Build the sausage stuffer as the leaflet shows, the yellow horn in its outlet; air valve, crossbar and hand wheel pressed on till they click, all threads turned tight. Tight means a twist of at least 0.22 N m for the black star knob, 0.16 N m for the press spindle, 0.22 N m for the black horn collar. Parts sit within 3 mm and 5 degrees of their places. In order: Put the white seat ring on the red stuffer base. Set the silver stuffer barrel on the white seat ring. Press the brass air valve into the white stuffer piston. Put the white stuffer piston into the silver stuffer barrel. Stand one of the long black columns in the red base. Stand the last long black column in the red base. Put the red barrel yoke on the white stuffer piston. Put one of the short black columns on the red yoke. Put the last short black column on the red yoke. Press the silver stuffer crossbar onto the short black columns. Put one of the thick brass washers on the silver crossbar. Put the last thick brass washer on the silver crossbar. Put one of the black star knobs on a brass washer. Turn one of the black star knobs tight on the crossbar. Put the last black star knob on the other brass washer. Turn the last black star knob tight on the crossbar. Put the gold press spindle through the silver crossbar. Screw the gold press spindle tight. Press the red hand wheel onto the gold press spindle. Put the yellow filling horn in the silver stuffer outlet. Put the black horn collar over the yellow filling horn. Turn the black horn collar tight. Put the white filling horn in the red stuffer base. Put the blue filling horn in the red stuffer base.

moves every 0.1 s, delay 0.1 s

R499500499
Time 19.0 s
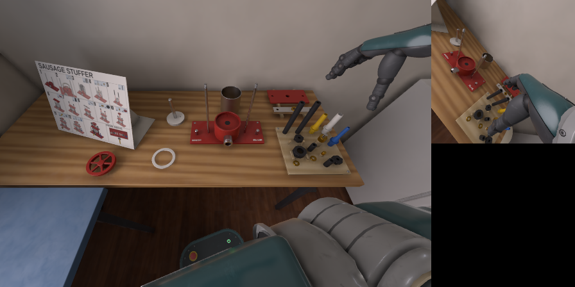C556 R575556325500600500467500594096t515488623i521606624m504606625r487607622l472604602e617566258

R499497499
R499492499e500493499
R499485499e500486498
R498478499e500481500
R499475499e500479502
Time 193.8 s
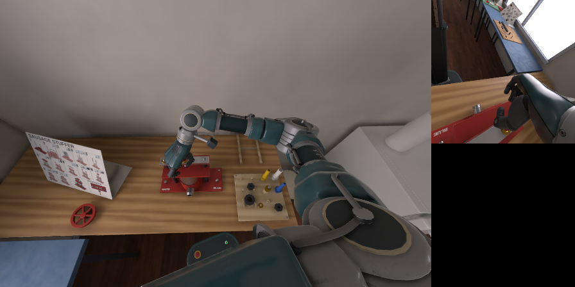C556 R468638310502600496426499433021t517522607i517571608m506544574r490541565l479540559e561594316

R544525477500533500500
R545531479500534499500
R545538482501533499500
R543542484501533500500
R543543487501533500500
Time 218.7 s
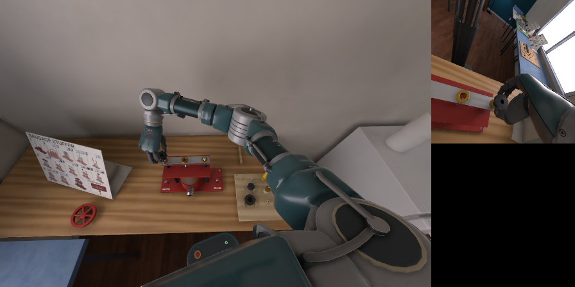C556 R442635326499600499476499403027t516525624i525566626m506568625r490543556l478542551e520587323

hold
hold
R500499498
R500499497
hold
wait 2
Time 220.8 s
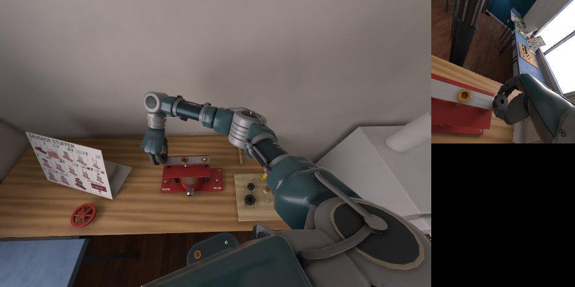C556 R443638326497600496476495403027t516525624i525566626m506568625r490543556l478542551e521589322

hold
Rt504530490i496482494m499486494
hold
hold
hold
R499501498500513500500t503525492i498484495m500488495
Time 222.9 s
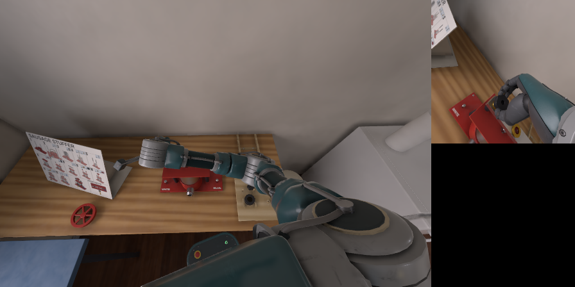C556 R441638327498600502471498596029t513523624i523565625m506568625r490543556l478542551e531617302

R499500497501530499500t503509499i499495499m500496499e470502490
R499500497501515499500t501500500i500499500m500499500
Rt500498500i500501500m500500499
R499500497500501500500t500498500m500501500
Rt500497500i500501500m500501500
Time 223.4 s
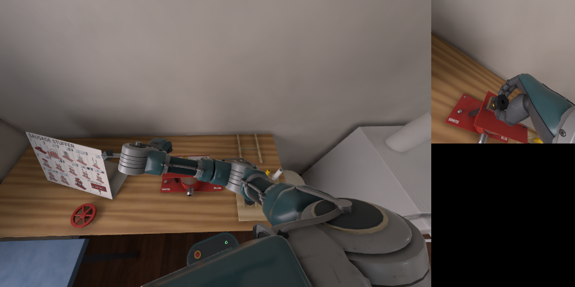C556 R442638327500600502507498600032t513522624i524567626m506570625r490543556l478542551e518619297

Rt500497500i500502500m500501500
Rt501493500i500510499m500506499r500498502l500499501
R500500498t501496500i499511499m500507499r500498506l501498505
Ri500508500m501507500r500500505l500499504
R500500499500499500500t501500500i500502500m500502500r500500503l501498504
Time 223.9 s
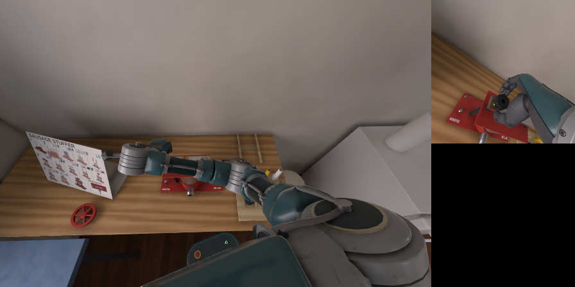C556 R442638326499600502507498600046t514517624i523577625m506577625r490541559l478540554e518619297

R500500499500488500500r500500502l501498503
R500500499500475500500m500498500r500500503l501498503
R501500500500461500500r500500502l500500502
R501501499500452500500r500500502e547486521
R501500499500448501500r500500502l500501501
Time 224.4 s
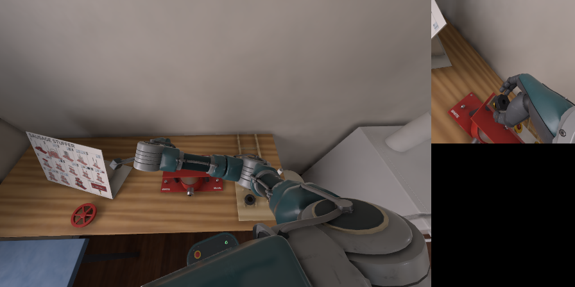C556 R442639326499600502454497589046t515517624i524578625m506577625r490541564l478539558e533616303

R501500499499446501500l500500502
R501499499499446501500
R500499500499447501500r500499501
R500499500499449501500
R500498500499452501500
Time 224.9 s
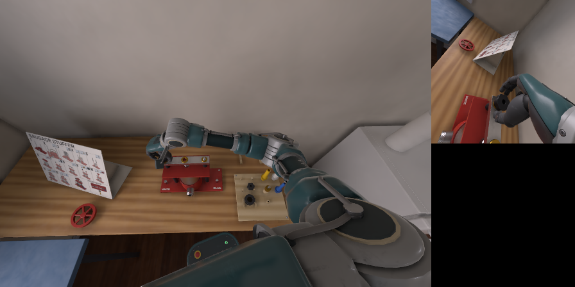C556 R442639326497600501402497520046t515517624i524578625m506577625r490541566l478539560e547605312

R500498500499452501500e490476518
R500498500499452501500
R500498500499450501500
R500498499499448500500
R499498499500447500500
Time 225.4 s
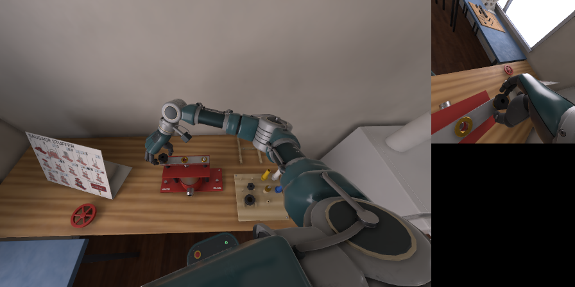C556 R442639326495600498425495435046t515517624i524578625m506577625r490540566l478539560e540594321

R499498499500446500500e446478506
R500498499499450499500t500504500i500496500m500496500
R500497500500459499500
R500498499500471499500t500504500i500496500m500496500
R500498499500486499500t500503500i500496500m500496500
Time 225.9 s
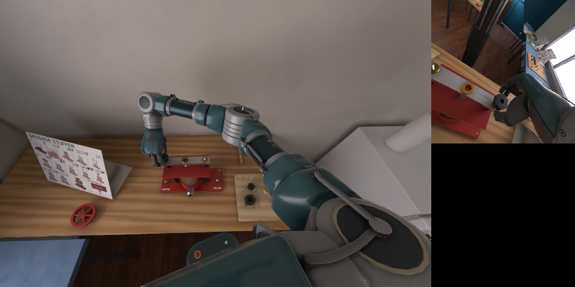C556 R443639326497600495505496400039t515520624i524574625m506573625r490540566l478539560e513584322

Rt500503500i500496500m500496500
Rt500503500i500496500m500496500
R500500499501506500500t500504500i500496500m500496500
R500500498501518500500t500499500i500496500m500501500e517504504
R500501498500532500500t501501500i500499500m500499500
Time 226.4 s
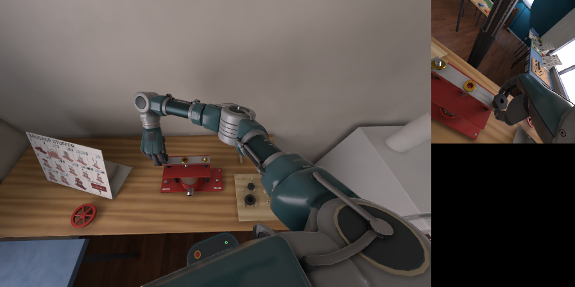C556 R443638326497600496502496400032t514522624i524570625m506570625r490540566l478539560e512584322

R500502498500545500500t501507499i499498500m500497499r500500498l501501498
R500501498500551500500t501513498i499496499m500494499r500500497e551515500
R499501498500553500500t501514497i499494498m500493498l501501497
R498501498500553500500t502512497r500500497l501500497
R498501498501550501500t502513497i499492498m500491497r500500497
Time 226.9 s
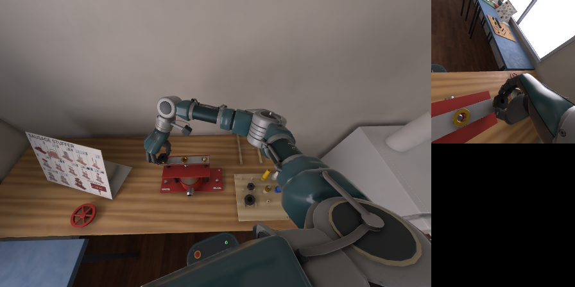C556 R442638326497600498425496435030t515525624i524569625m506570625r490540563l479540557e535590323

R498501498501547501500i499493499l500500498e531511490
R498501498500546500500m499492498r500500497l500500498
R498502498500545500500t501514497l500500498
R498502498500546500500
R498501498501549500500r500501497l500501498e491529482
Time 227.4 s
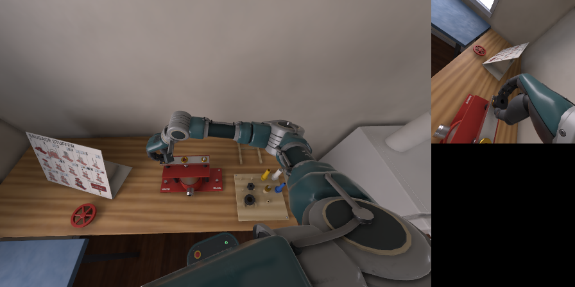C556 R442638326496600500401496516029t515524624i524567625m506568625r490540559l479540554e549596318

R497501498501552499500
R497501499501554499500
R497501499501554499500r500501499l500501499
R498500498501554499500
R498500498501549499500e453513482
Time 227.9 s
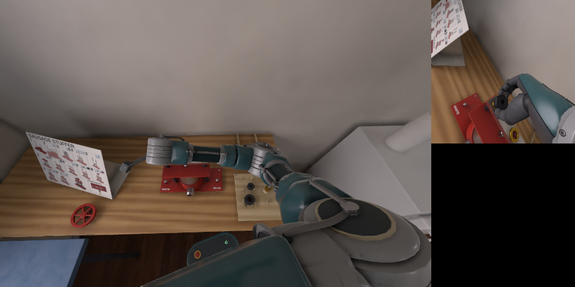C556 R441638327497600502457497590029t513524624i524567625m506568625r490541557l478541552e536611308

R498500498501540499500i499495499m500493498r500501499
R499499497500525499500t502507499i500498500m500497499r500501500
R499499497500511499500t501500500i500501500m500499500r500499500
Rt501498500m500500499r500499500
Rt501498500i500501500m500501500
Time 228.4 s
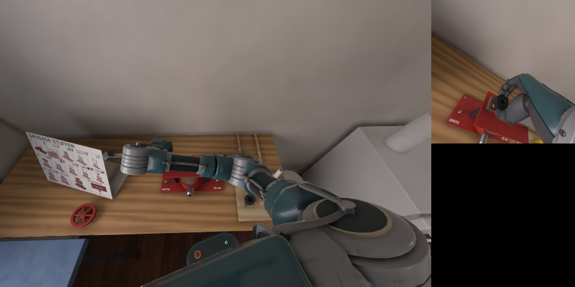C556 R442639327498600503507497600031t513523624i524568625m506570626r490541557l478541552e520616301

Rt501498500i500502500m500502500
R499500498t500496500i500503500m500503500
Rt501494500i500508500m500507499r500500503l500500502
Rr500499503l500500503
Rt501497500m500504500r500499507l500499503
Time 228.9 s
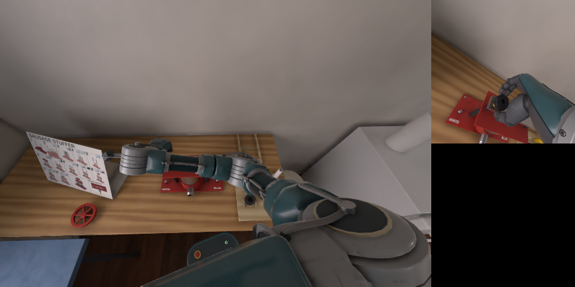C556 R442639327499600502506498600042t514518624i524574626m506576625r490541558l478541552e520616301

R500500498500497500500t501499500m501500500l501498505
R500500498500486500500
R500501499500472499500r500500502l501499504
R501501500500458500500r500500502e541488519
R501500500499448500500
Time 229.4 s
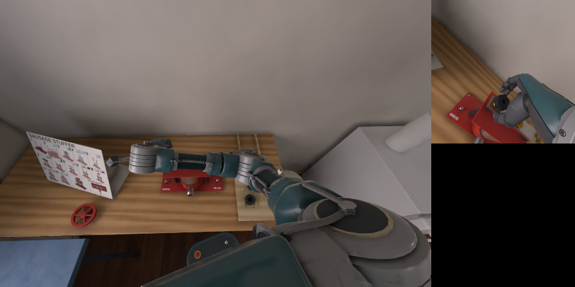C556 R441639326499600503477497597046t515516624i524577626m507577625r490540564l479539558e526615304

R502500499499444500500l500500501
R501500499499444501500e542471521
R500499499499447501500r500500501
R500498499499450501500
R500499499499452501500
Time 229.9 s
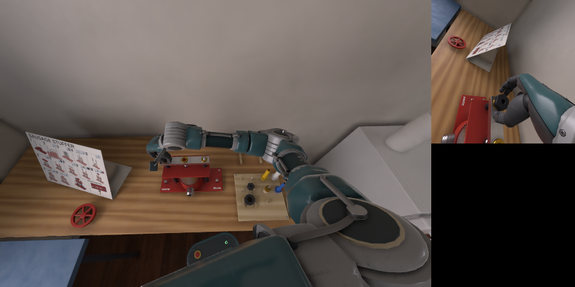C556 R442639326497600501405497532046t515516624i524577626m507577625r490540566l479539560e547602315

R500499500499453501500
R500498500499454501500
R500498500499453501500
R500498499499451501500
R499498499499448500500
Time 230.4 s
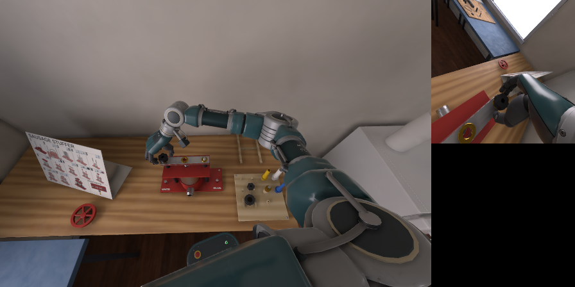C556 R442639326495600499420496440046t515516624i524577626m507577625r490540566l479539560e540591322

R499498499499445500500
R499497499499444500500
R500497499500444499500t500502500i500497500m500498500
R500498499501452499500t500505500i500495500m500495500
R500498499500462499500i500495500e460483494
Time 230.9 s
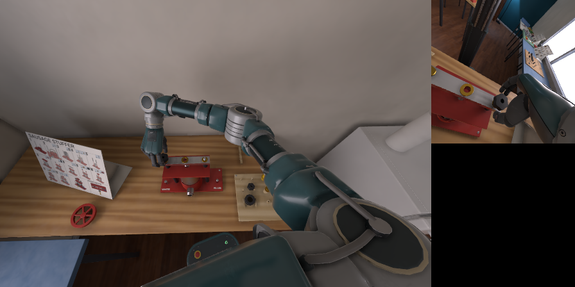C556 R443639326497600496507496400043t515518624i524575626m507575625r490540566l479539560e513584322

R501498499500478499500t500505500i500494500m500495500
R500498499501492499500t500504500i500494500m500495500
Rt500504500i500494500m500495500e495493501
R500500499500502499500t500504500i500497500m500498500
R500500499500513500500t500504499r500500499
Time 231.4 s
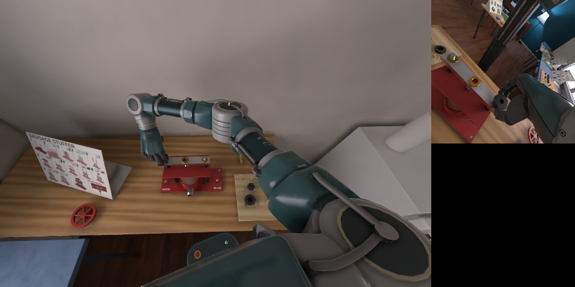C556 R443639326498600496526496404033t515522624i524569626m507570626r490540566l479539560e507580322

R500501499500527500500t501509498i499495498m499496498r500500498l500500498e525506506
R501501498500541500500t501511498i499493498m499494498r500500497l501500497
R500502498500551500500t502512498r500500497
R499502498500556500500t502512497i499493498m500494498r500500497l501501497
R499502498501556500500r500500497
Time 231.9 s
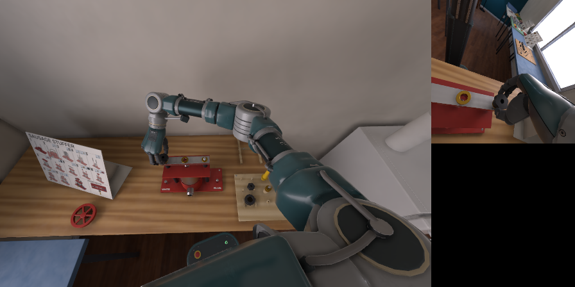C556 R442639326497600496460496408030t514524624i524568625m506569625r491540563l479539557e523584325

R499502498501553501500r500500497l500500498
R498502499500550501500r500500497l500500498
R498502499500547501500e532499497
R498502499501543501500r500501497l500501498
R498502499501541500500
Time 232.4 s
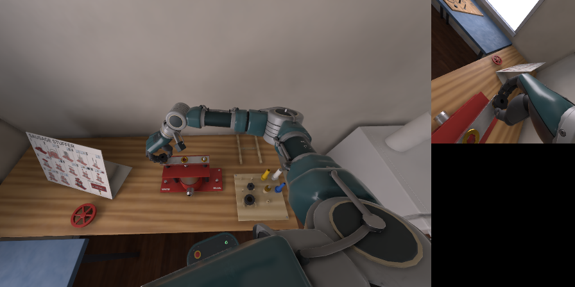C556 R442638326496600499403496478030t515524624i524567625m506569624r491540559l479540554e546588323

R498502499500542500500
R498502499501543500500t502513498r499501499l500501498
R498502499501545500500
R497502499501550500500
R497501499501555500500r500501499
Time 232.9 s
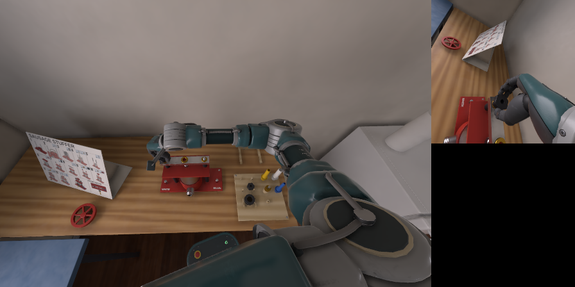C556 R441638326497600501422497563030t514523624i524567625m506568624r490541557l478542551e544599317

R497501499501557500500
R497501499502555499500e450522482
R498500499502547499500
R498500498501536499500t503510498i499497499m500497499r500501500
R499500498501520499500t501503500i500499500m500499500
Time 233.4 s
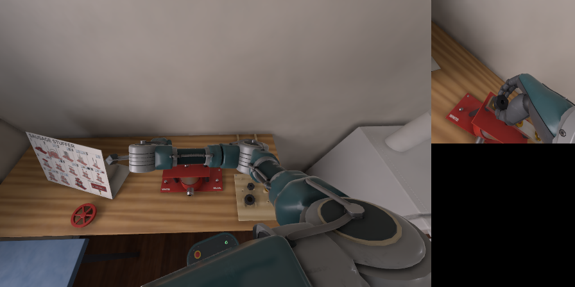C556 R442639327499600502496498600029t513523624i524566625m506569624r490542556l478542551e526609310

Rt500499500i500501500m500500499r500499500
Rt500498500i500501500m500501500r500499500
Rt501497500i500502500m500501500
Rt501497500i500503500m500502500
Rt501494500i500508500m500506500r500500502l500499501
Rt501496500m500507500r500499504l500499504
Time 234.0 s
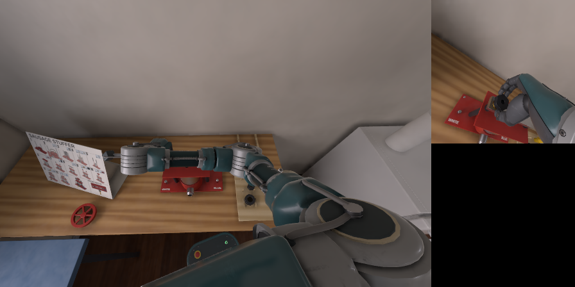C556 R442639327500600502507498600036t513520624i524570625m506572625r490541556l478542551e521610307

Ri500506500m500505500r500499503l500499503
Rt501499500r500499506l501499505
R499500499500491500500m500500501l500500503
R499500499500477500500i500501501l500500503
R501500499500463500500r500500502l500500502e537487516
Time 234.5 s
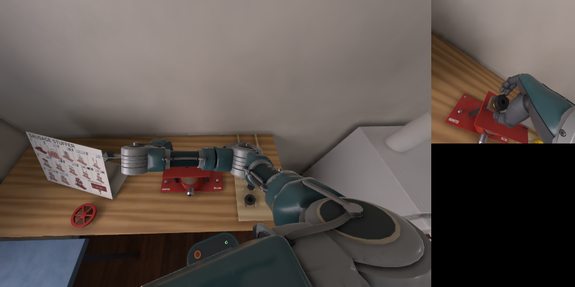C556 R442639327500600503497497600046t515516624i524577625m506577625r490540563l478540557e525609309

R502500499499453500500r500500502
R502500499499448500500
R501500499499446501500l500500501e544473517
R500500499499447501500
R500500499499450501500e524465518
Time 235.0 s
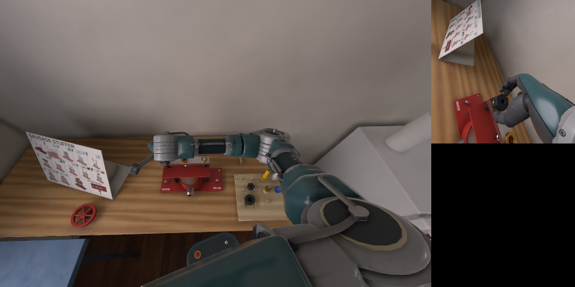C556 R442639326498600502419497559046t515516624i524577626m506577626r490540565l478540558e547597318

R500499499499454501500l501499501
R500498500500457501500
R500498500500459501500
R500499500499460500500
R499499499499459500500
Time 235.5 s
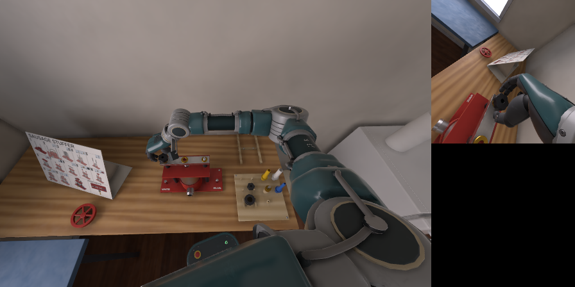C556 R442639326496600500402496481046t515516624i524577626m506577626r490540566l479539560e547584325

R499498499499457501500
R500498498499452500500
R500498499499448500500
R499499499500446500500e444491500
R499498499500448500500t500503500i500496500m500496500e443483499
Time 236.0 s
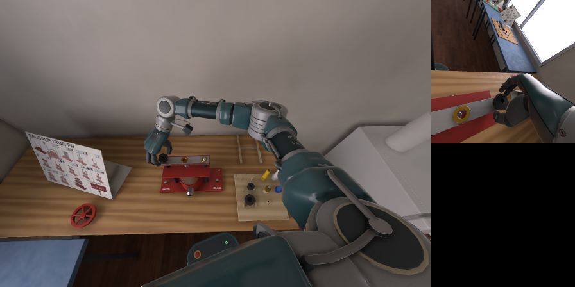C556 R442639326496600497444495417046t515516624i524577626m506577626r490540566l479539560e532584325

R500498499500456499500t500505500i500494500m500495500
R500498500501466499500i500494500m500494500
R501499499501482499500t500504500i500494500m500494500
Rt500504500i500494500m500494500
R501500499501499499500i500494500m500494500
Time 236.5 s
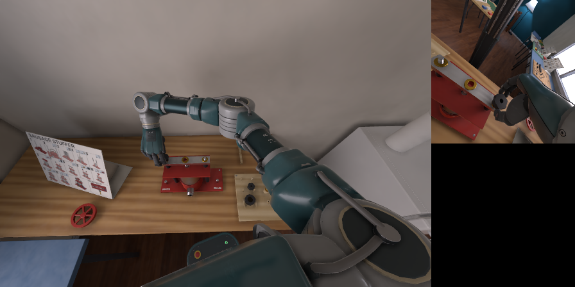C556 R443639326497600495511495401034t515521624i524570626m506570626r490540566l479539560e512578324

R500500500501502499500t500499500i499498499m500499499
R500501500500515500500t501505499i499496499m500497498l500500499e513502503
R500501499500529500500t501511498i499494498m500494497r500500497l500500498
R500501499500542500500t501514497i499492498m500492498l500500497
R500502499500551500500e553508505
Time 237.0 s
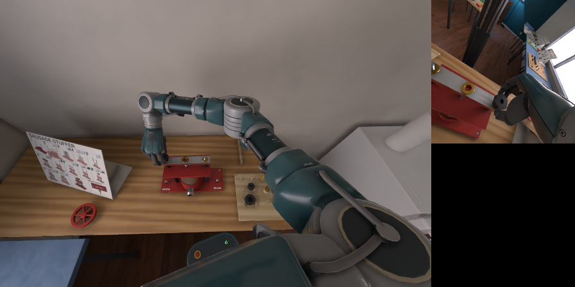C556 R443639326497600496482496402031t515523624i524568625m506569625r490540564l479539558e522581326

R500502499501554500500t501513497i499492498m500492498r500500497l501501497
R499502499501554500500
R499502499500549501500r500500497l501501498
R499502500500544501500t502513497r500500497l500500498e532495499
R499502500500541500500e523497498
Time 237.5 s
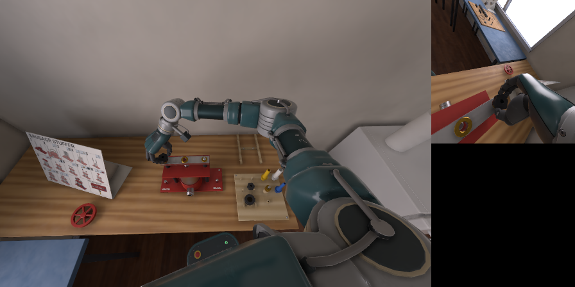C556 R442638326496600498414496449030t514523624i525567625m507568625r491540561l479540555e542582327

R499502500501539500500r499501497l500500498
R499502499501538501500
R499503499500540501500
R498503499500543500500r500501499l500501499
R498502499501546500500
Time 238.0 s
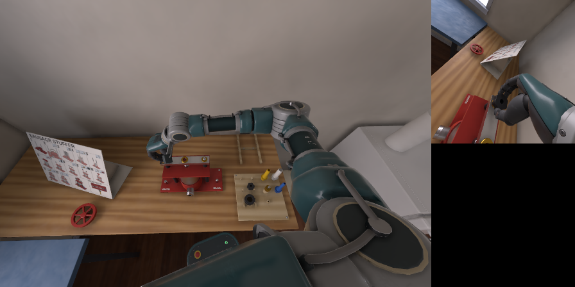C556 R442639326496600500404496527029t515523624i525567625m507568625r490541557l479540552e548586324

R498502499501550500500
R498501499501554500500t502515497i498494499m499494498r500502499l500501499
R498501499501555500500
R498501499501553500500
R498500498501545500500e458517485
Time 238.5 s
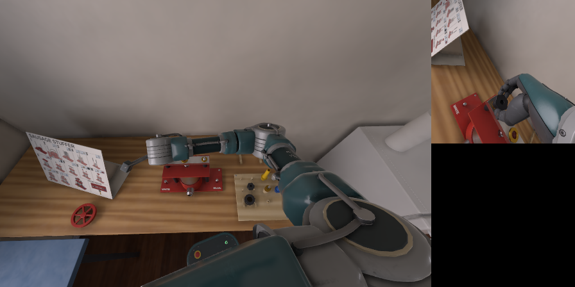C556 R441639326498600501457498590030t514522624i524566625m506567625r490542556l478542551e535600318

R498500498501534500500t503511498i500496499m500496499
R499500498501519500500t501503500i500499500m500499500
R499500498t501499500i500501500m501500500
Rt501498500i500501500m500501500
Rt501498500i500502500m500501500
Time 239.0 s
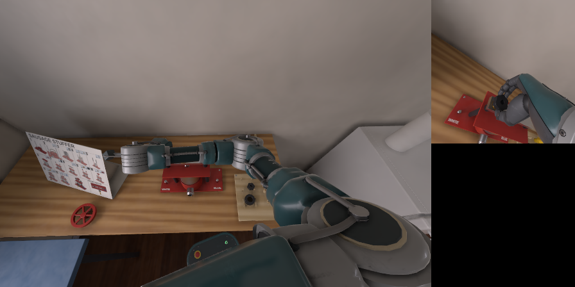C556 R442639327499600502506498600031t513521624i524567625m506568625r490543556l478542551e522605312

Rt501497500i500503500m500502500
Rt500494500i500509500m500508500r500499502l500499501
Rt501496500i500509500m500509500r500498504l500498504
Rt501498500m500506500r500499503l501497504
Rr500499506l501499505
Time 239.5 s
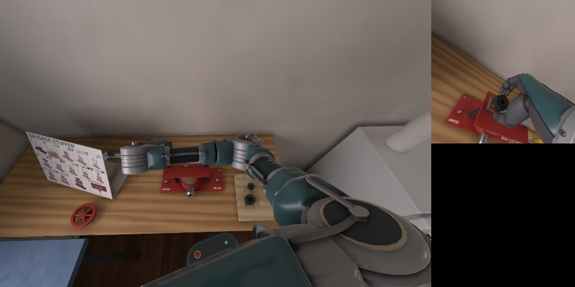C556 R442639326500600502506498600046t514516624i524577625m506578625r490541559l478540554e522605312

R499500499500492500500
R499500499500479500500l500500503
R501500499500465500500r500500502l500499502e534486515
R502500499500454500500r500500502l500500502
R502500500500448500500
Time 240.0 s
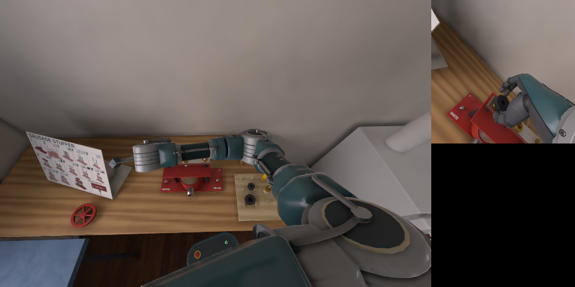C556 R442639326499600502468497595047t515516624i524577625m506578625r490541564l478539558e530602316

R501500499500447500500r500500502l500500501e543472514
R500500499499448500500
R499500499499451500500e524465514
R500499499499455501500e513463515
R500498500499460501500
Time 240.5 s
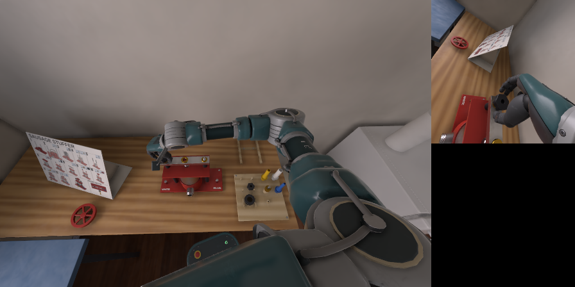C556 R442640325497600501402497521047t515516624i524577625m506578625r490541566l478539559e549583325

R501498501499463501500
R500499500499464501500
R499499499500463501500
R499499498500462500500e480510499
R500499498499458500500
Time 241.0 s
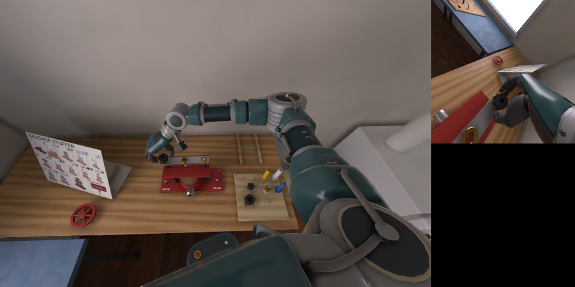C556 R442639326496600499411496454047t515516624i524577625m506578625r490541566l478539559e543579327

R500499498499452500500
R499498499500448500500
R499498500500447500500
R499498500500451499500t500505500i500495500m500495500e445490495
R500498499501459499500
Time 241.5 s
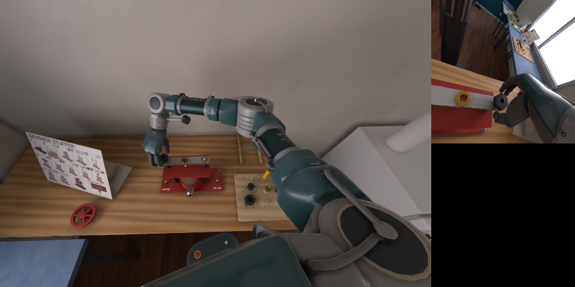C556 R442639326496600495483495402045t515517624i524577625m506577625r490541566l478539559e519579326

R501499499501473499500i500495500m500495500
R501499499501488499500t500504500i500495500m500495500
Rt500503500i500495500m500495500
Rt500503500i500495500m500495500
R500500499500507500500t500504500i500497500m500499500
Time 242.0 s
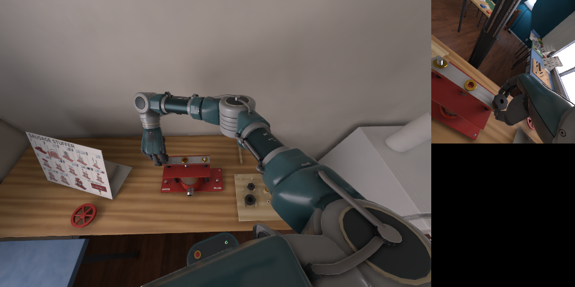C556 R443639326497600495508496400033t515522624i524569626m506570626r490541566l478539559e512578325

R500501499500520500500m500497499r500500499
R500502499501534500500t501509498i499495499m500495498r500500497l501501498e534506506
R500502499501545500500t502513497i498493498m500492497
R500502499500551500500r500500497l501501497e551505504
R499502499500554500500t502514497i499491498m500491497r500500497
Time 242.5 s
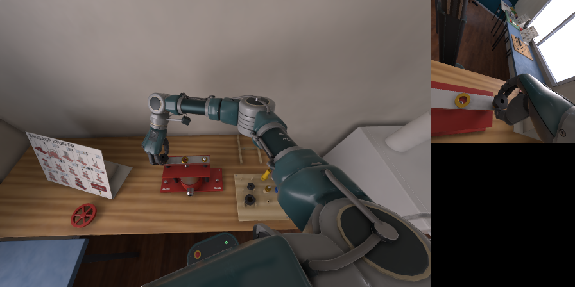C556 R442639326496600497445496416030t515524624i524568625m506569625r490541563l479540557e531580327

R499502499500551501500t502513497l500500498
R499502500500545501500r499500497l500500498
R499502500501540500500l500500498
R498502500501538500500m499492498r500500497l500501498
R499502499501537501500e514505496
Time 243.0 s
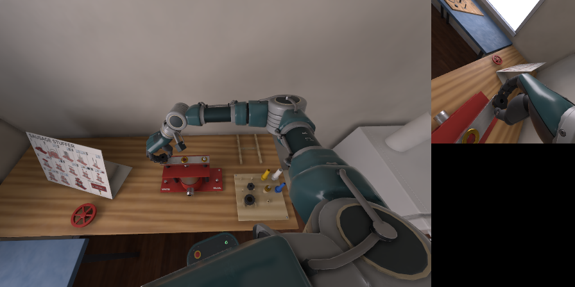C556 R442639326496600499401496483029t516523624i525567625m506568625r490541559l479540554e547578327

R499502499501536501500i498493498r500501497l500501498
R498502499500538500500
R498502500500542500500
R498502500501546500500t501515497m500494498r500501499l500501498
R498501500501550500500
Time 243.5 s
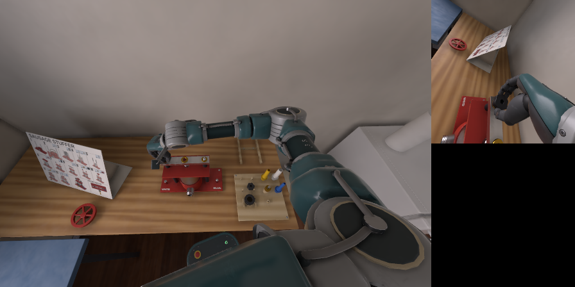C556 R441639326496600501416497555029t515523624i524567625m506567625r490542557l478542552e546590322

R497501500501553499500e462528488
R497501499501554499500
R498500499502551499500
R499500499502543499500e459515486
R499500499501531499500t502510498i500497499m500496499r500501500
